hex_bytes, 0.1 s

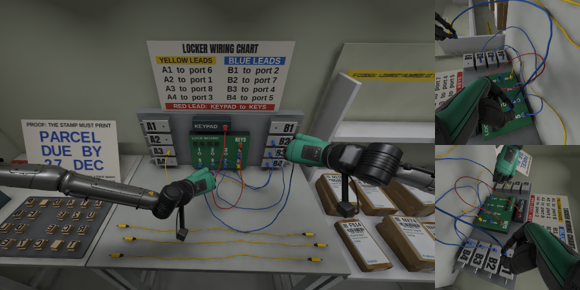R 234 352 389, 24 62 75, -95 -2 31, 2, tips 14 33 124, 16 56 125, 6 44 68, -10 41 60, -21 40 55. L -58 487 399, -21 60 77, -96 1 -27, 2, tips 14 -33 124, 16 -57 126, 7 -44 68, -10 -41 61, -21 -40 55. Base. Head 0 36. Camera 610, 0 63 78, 100 0 0

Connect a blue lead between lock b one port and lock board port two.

7A583987276D80578BFFF8008008008008008008008008008008008008008008007B879486E8977F588AFFF800800800800800800800800800800800800800800800800800800800800
